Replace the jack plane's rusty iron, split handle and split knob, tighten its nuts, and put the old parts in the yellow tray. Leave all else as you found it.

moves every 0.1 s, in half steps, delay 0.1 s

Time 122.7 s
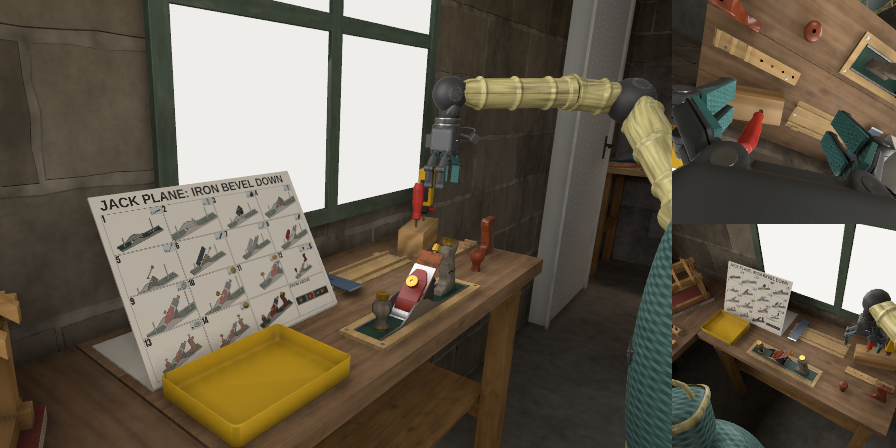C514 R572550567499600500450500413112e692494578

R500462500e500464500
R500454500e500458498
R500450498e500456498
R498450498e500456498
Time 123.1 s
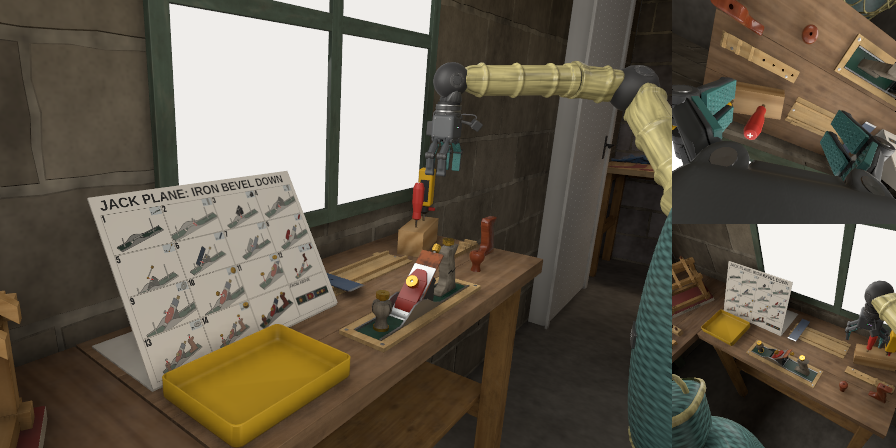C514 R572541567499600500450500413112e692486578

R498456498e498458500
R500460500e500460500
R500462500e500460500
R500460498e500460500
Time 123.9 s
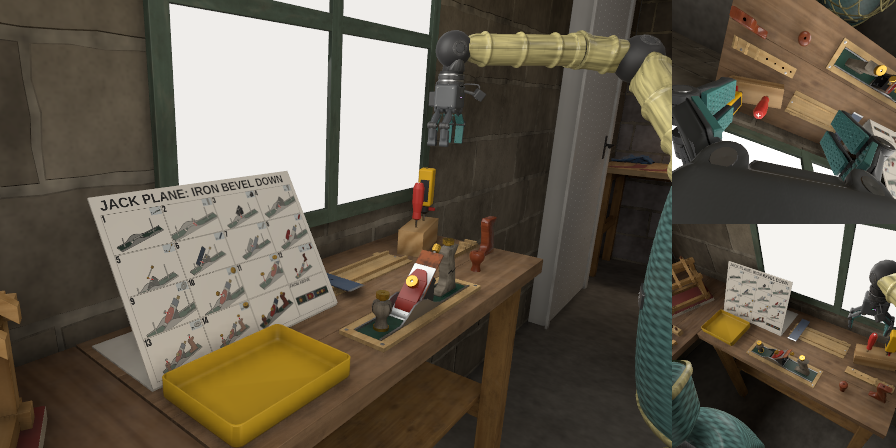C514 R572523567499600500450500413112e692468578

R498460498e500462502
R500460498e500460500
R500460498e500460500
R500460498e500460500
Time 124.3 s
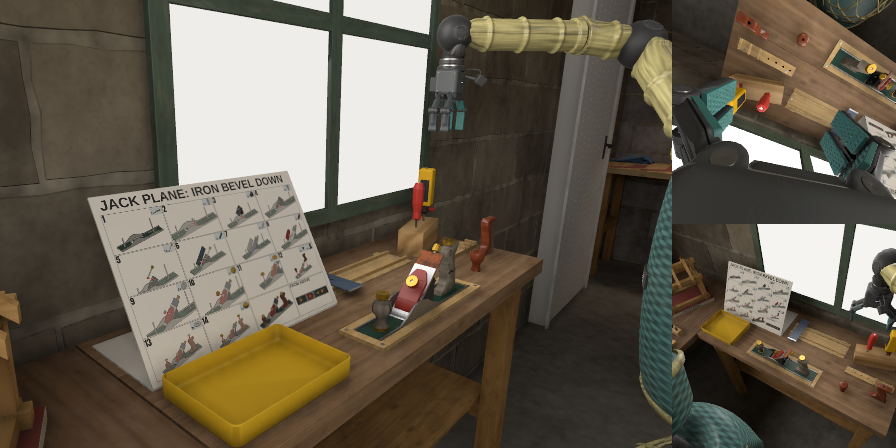C514 R572514567499600500450500413112e692460578

R500460498e500460500
R500460500e500460500
R500458500e500460500
R500460498e500460500
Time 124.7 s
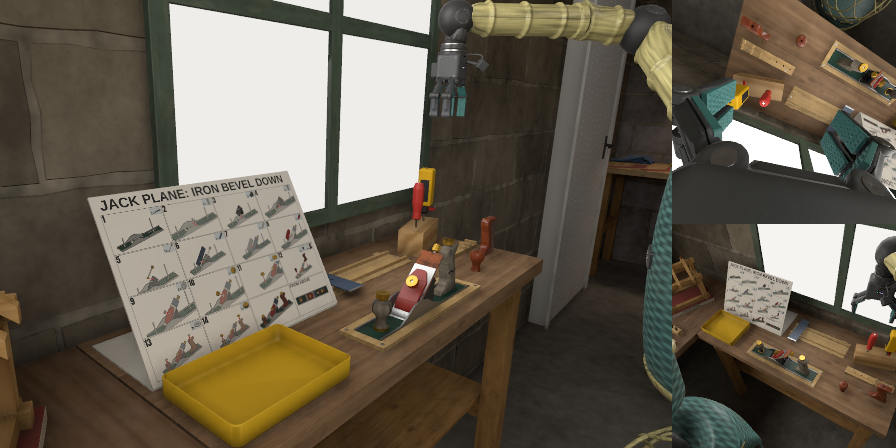C514 R572505567499600500450500413112e692451578

R498460498e500460500
R498460498e500460500
R500460498e500460500
R500464498e500462502
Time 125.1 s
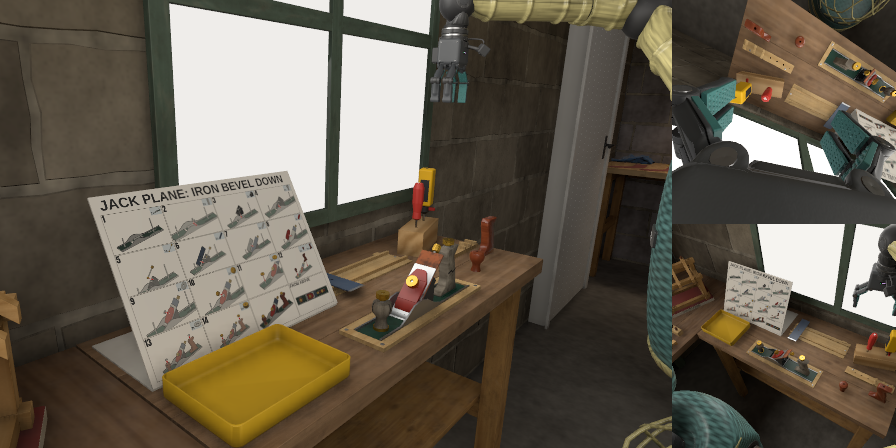C514 R572497567499600500450500413112e692442578

R500472500e500464504
R500482500e500476502
R500492498
hold
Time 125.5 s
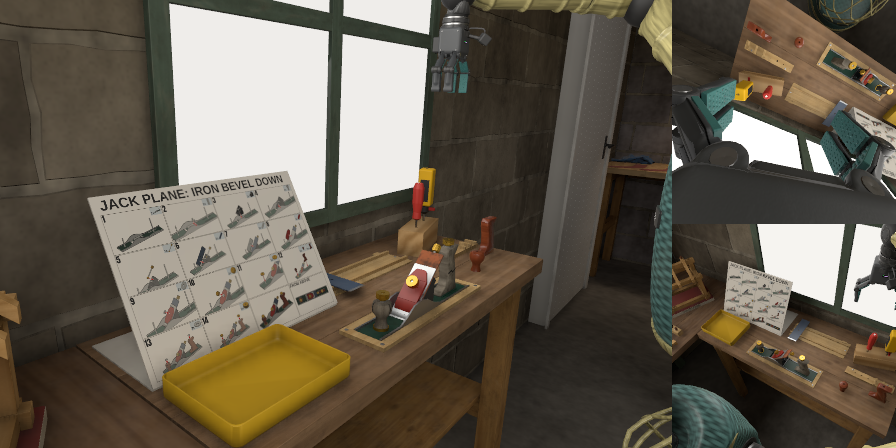C514 R572492567499600500450500413112e692435578

hold
hold
hold
B494500496
B482500487
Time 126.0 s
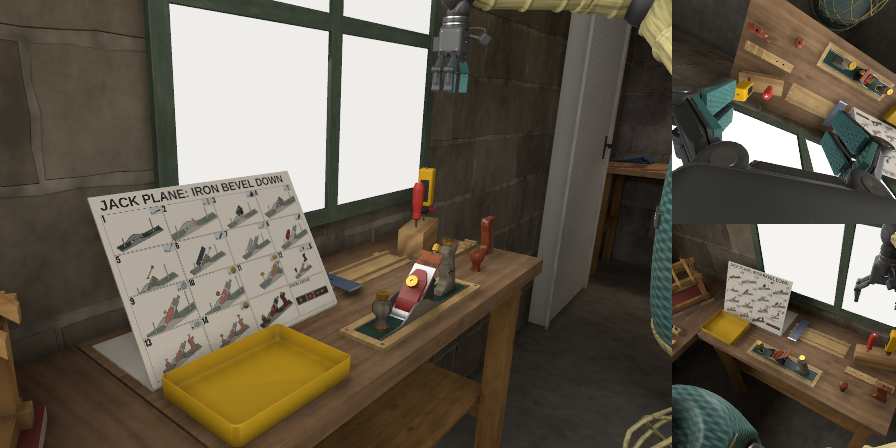C514 R572492567499600500450500413112e694435577

B470501478
R512490495 B459501470
B449502464
B442502459
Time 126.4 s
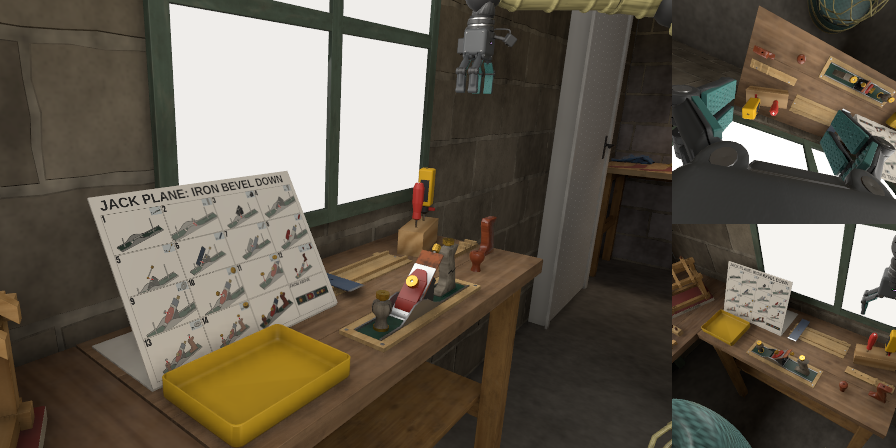C514 R596491567500600500444500417112e722435566

R502498496 B438502457
R502498496 B437502456
B440502457
B445502461
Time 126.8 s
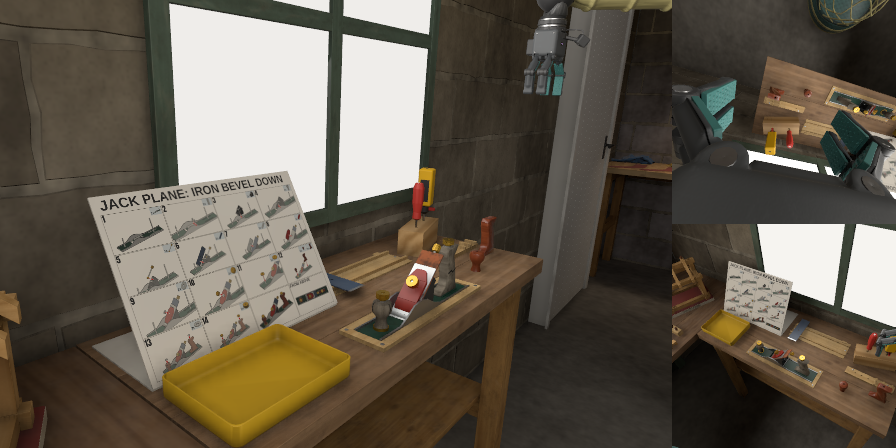C514 R639491561499600500434500425112e764435544

B454502468
B465501476
R494502502 B478501486
R490502501
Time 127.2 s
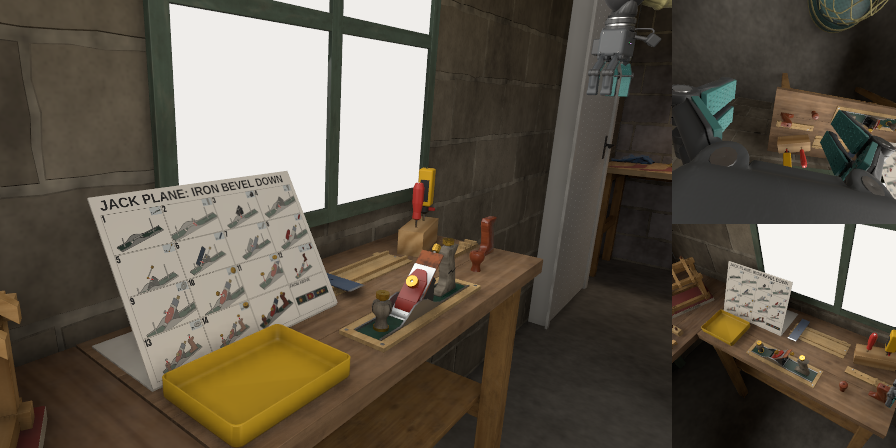C514 R668491554499600501427500431112e787435529

B498500507
B500500519
B501500532
R496498496 B502500544
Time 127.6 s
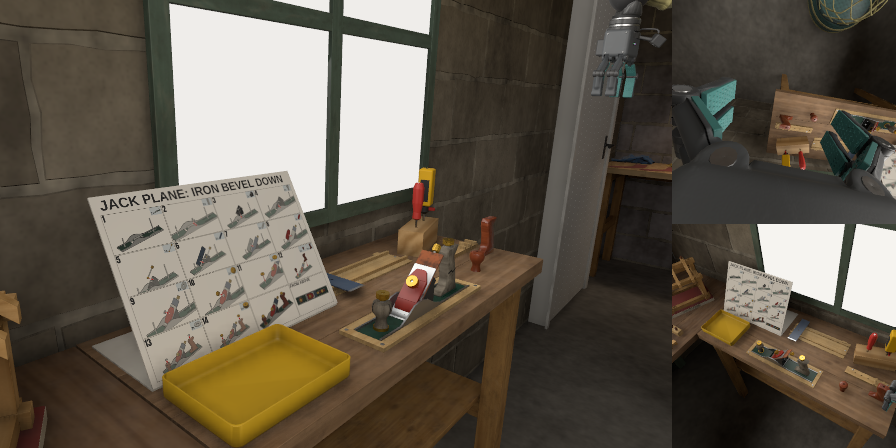C514 R664492552499600500429500430112e783435530

R492500497 B501500554
B501500563
B501500570
R498498496 B501500574
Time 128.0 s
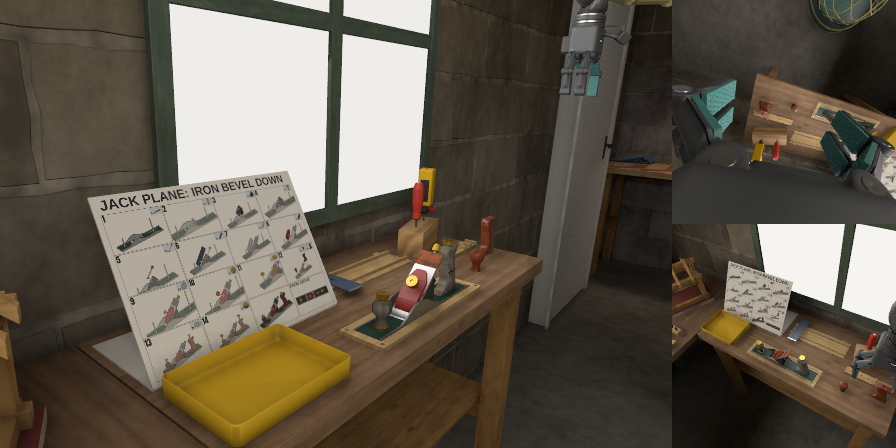C514 R637492541499600500441500420112e757435538

B501500576
B501500576
B500500573
B500500567
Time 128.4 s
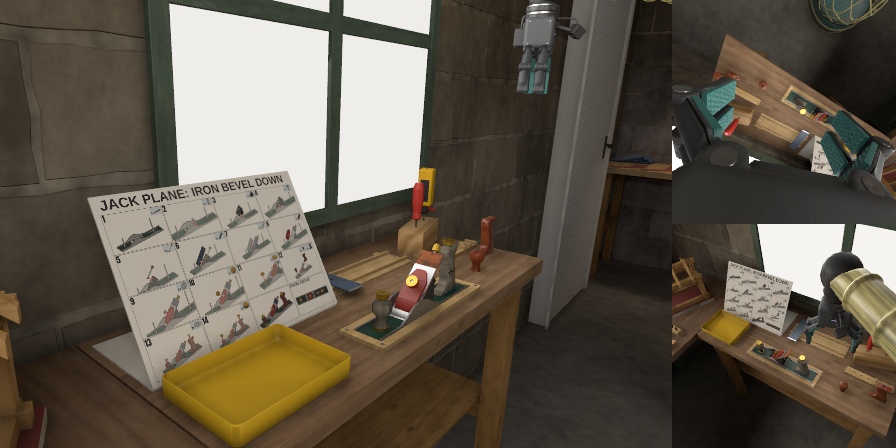C514 R598492514500600500463500407112e711434541

B501500560
B501500551
B500500540
R504498502 B500500527
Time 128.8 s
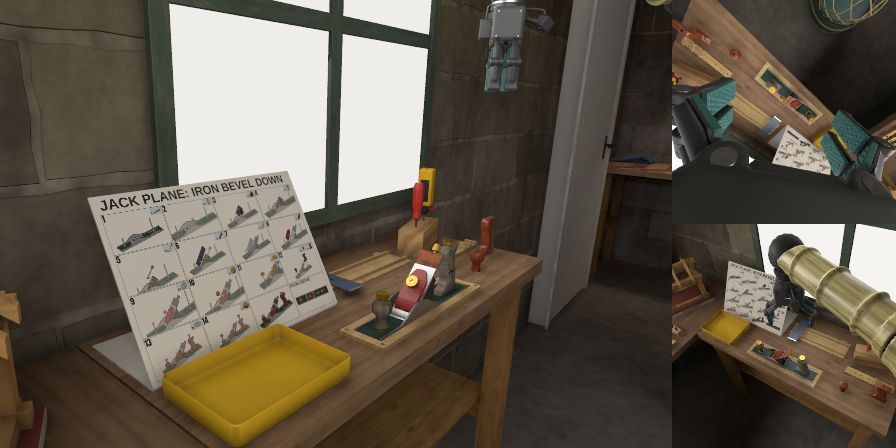C514 R576492491500600500479500402112e686434538

B500500514
R504498502
hold
hold
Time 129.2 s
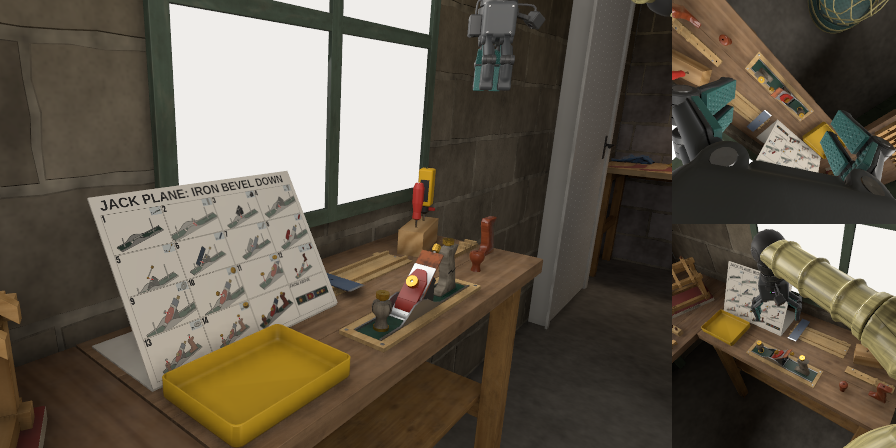C514 R573491486499600500483500401112e682435537

R500500498
hold
hold
hold
hold
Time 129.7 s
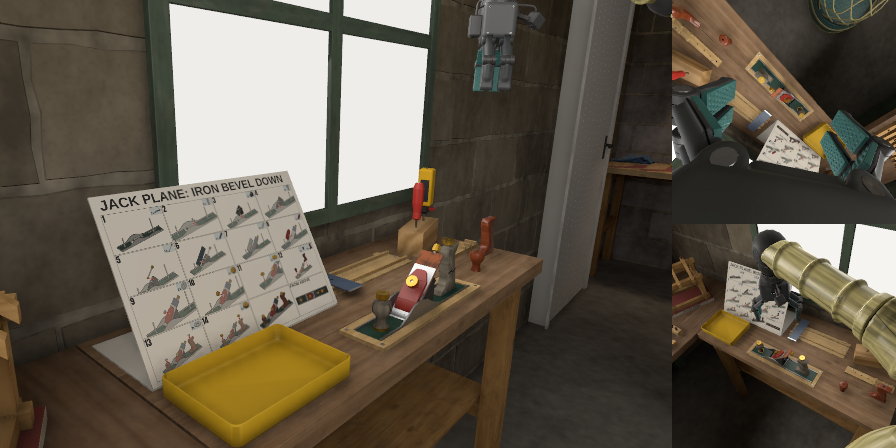C514 R573491486499600500483500402112e682435537

hold
hold
R500500498500502500500
R496504498500504498500
R492510497502508496500
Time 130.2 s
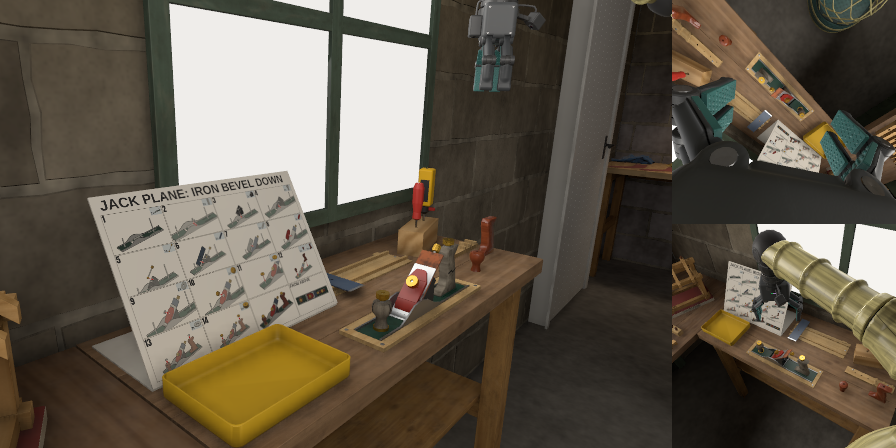C514 R573491486499600500482500402112e682435537

R488516497502514494500
R484522497504518494500
R482526497504522494500
R480530496507526492500
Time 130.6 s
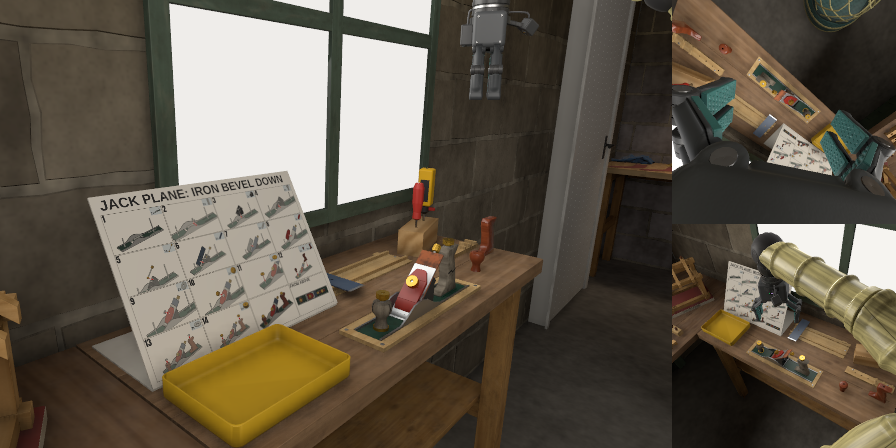C514 R570496486504600502471503404112e678433534

R476536496509530491500e456488472
R472542494511534491500e448490470
R470546494511538491500e447488464
R472550496513540491500e443488457
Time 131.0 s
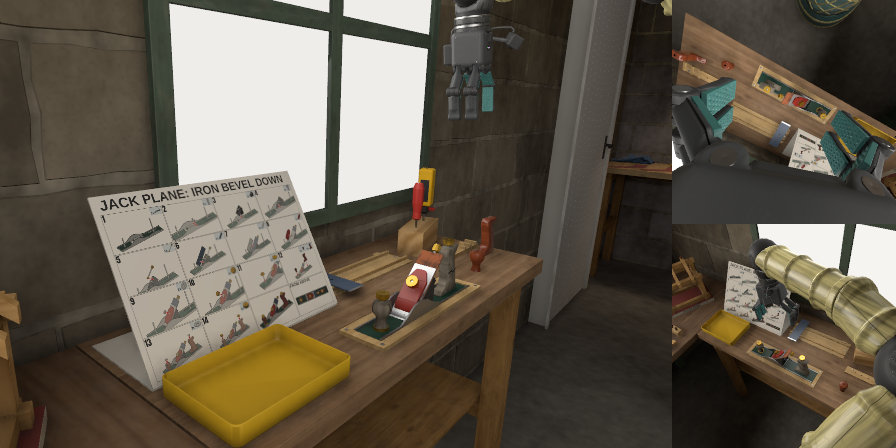C514 R565504485512599507449512415112e669430528

R470552496517542491500e439490453
R470556494519544491500e434492449
R468560494521546492500e430494444
R470562494523548494500e428496442
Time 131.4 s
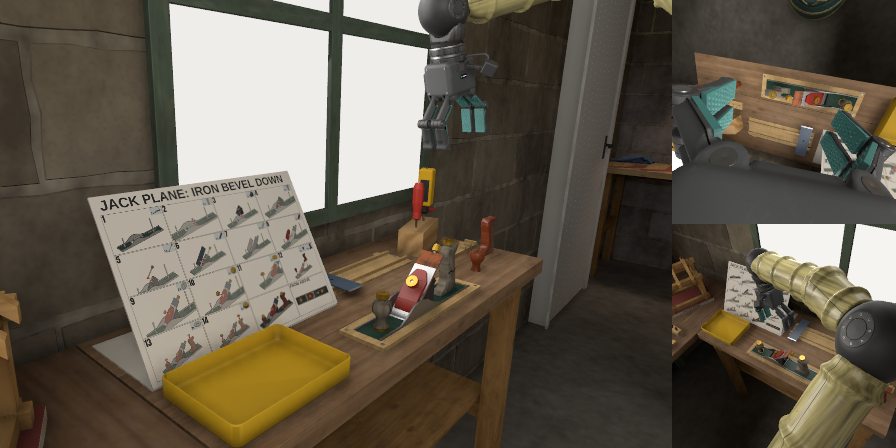C514 R558516484522597513426525438112e656428518

R470564494526548496500e429500438
R470564494528548496500e427506436
R470564494530548498500e427510432
R470564494532548500500e429512430
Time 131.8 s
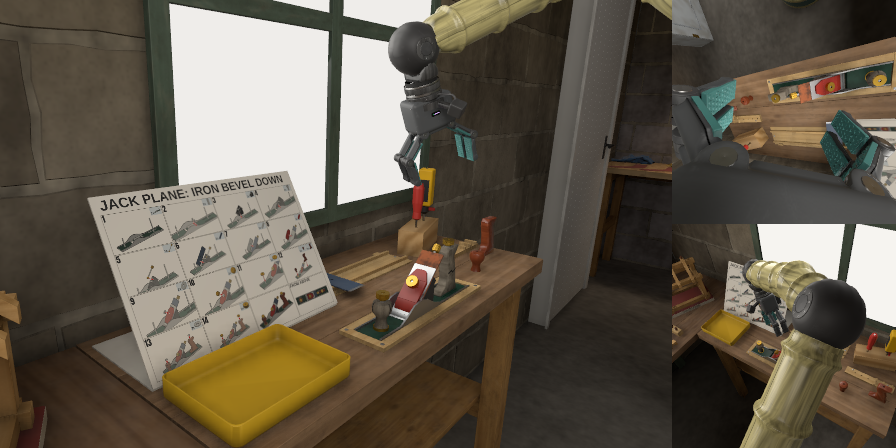C514 R551532483534591523410538481112e636429500

R473562492532546502500e431516430
R475562490534544505500e433520429
R475560488536540507500e438524427
R475558488536538507500
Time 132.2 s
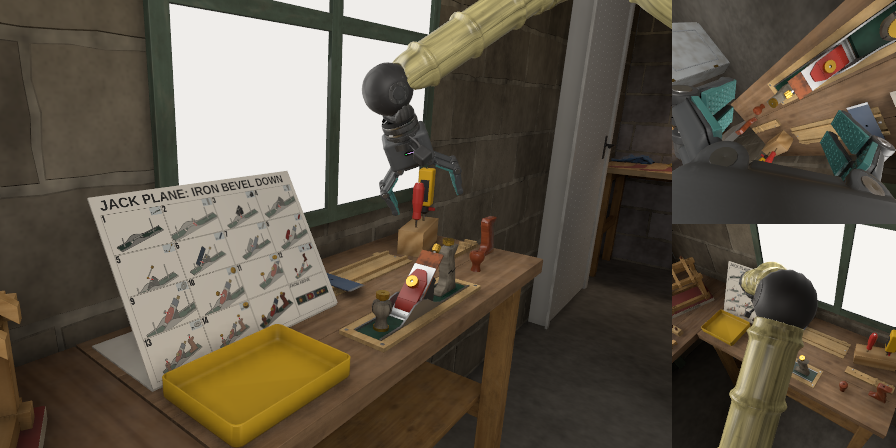C514 R546544481540586531408536517112e625432489

R477554486533536509500
R479552486533534511500
R479550484533532513500e453532436
R479546482531528512500
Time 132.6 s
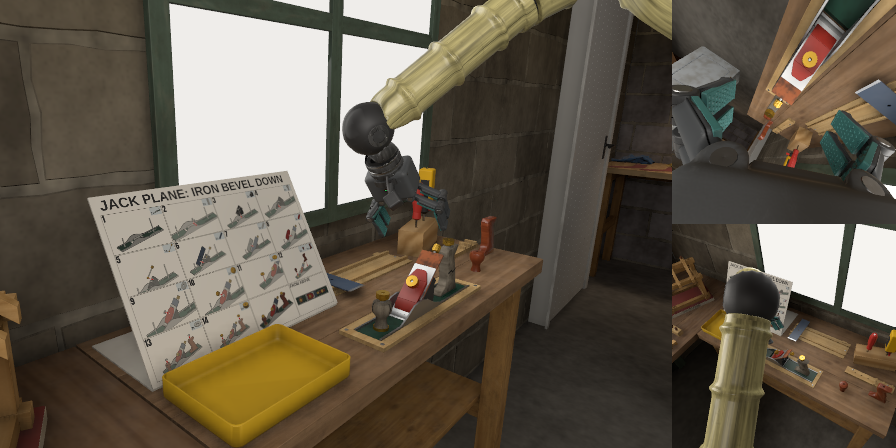C514 R540558478545579541417519553112e610440469

R481542484529526512500
R483538483525522514500
R485534483523518514500
R487530483521516512500
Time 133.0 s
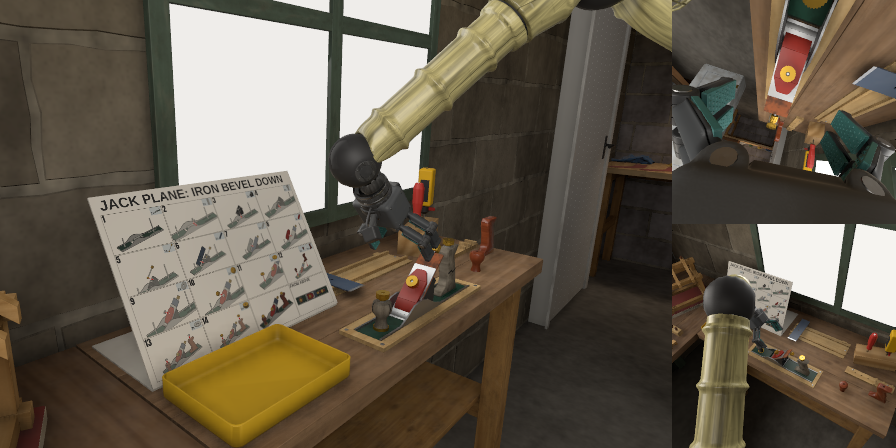C514 R536565475545575548426502567112e604446460

R489526485519516510500
R491522487517512509500
R493518489513508509500
R493512491510506507500
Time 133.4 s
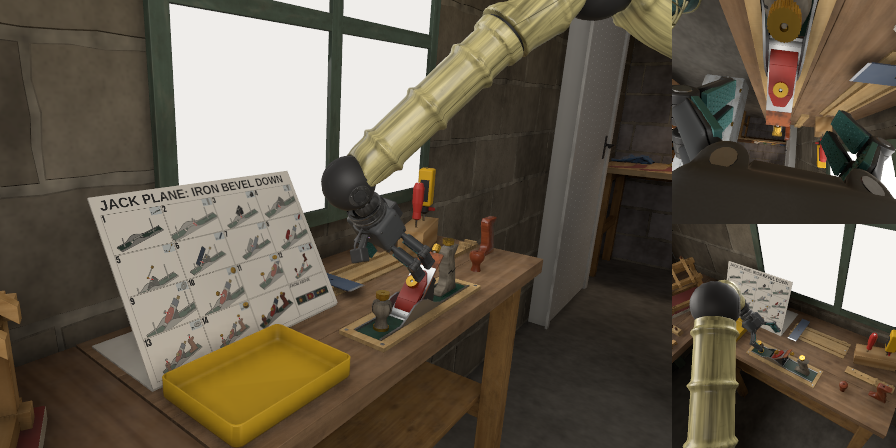C514 R534571472545572553434487574112e599451450

R494510494508506505500
hold
hold
hold
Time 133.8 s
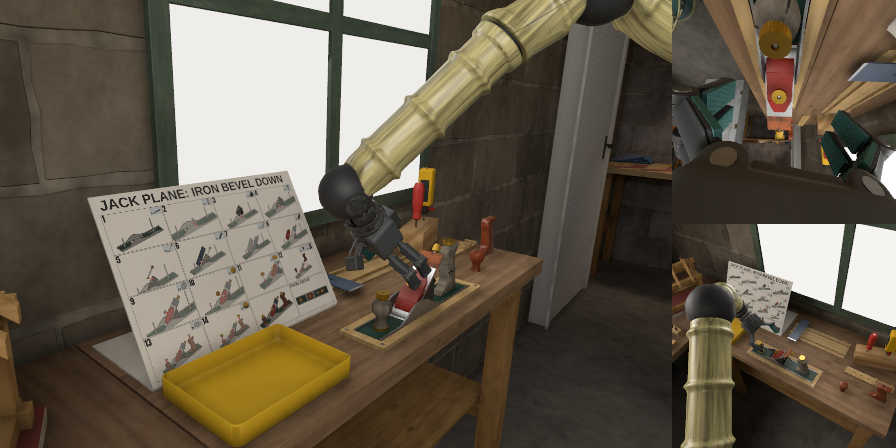C514 R533573471545571554437482576112e597453446

hold
hold
R508510503500500500460e501498490
R517518509500500502460e500496478
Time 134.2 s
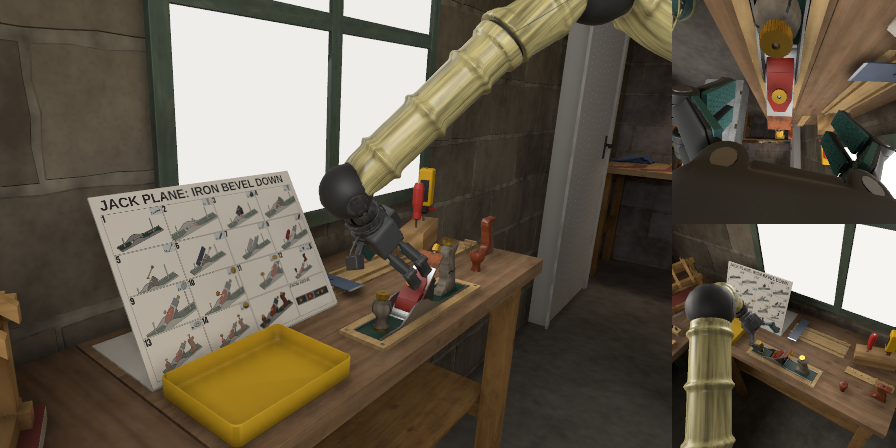C514 R533573471545571554437482576112e598453446

R525526514502500502460
R527530518502500502460
R523530518500500500461
R517522515e497504490
